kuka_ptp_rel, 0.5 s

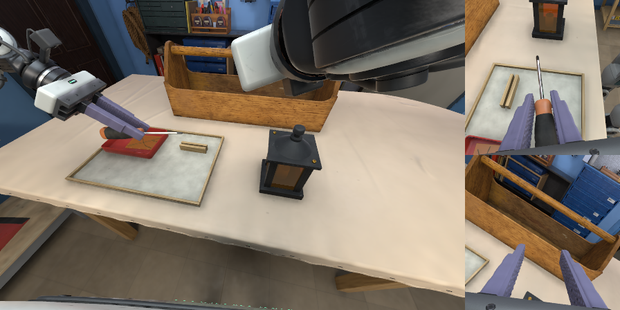R joints 153 20 -111 126 -106 74 90, 475 -48 317, 91 1 -42, 15 -94 31, 56. L joints 71 67 -51 90 -56 91 -53, 462 266 165, 3 -71 -70, -99 -13 9, 26. Torso joints 397. Base. Camera 150 5 416, 69 4 -72, 6 -100 0

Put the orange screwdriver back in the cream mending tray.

R: PTP_REL {A1 0.09, A2 0.05, A3 0.07, A4 -0.05, A5 0.13, A6 0.01, A7 -0.14}
L: PTP_REL {A1 -8.92, A2 3.65, A3 -4.55, A4 -6.43, A5 1.65, A6 2.04, A7 -29.39}
L: GRIP(0.0)
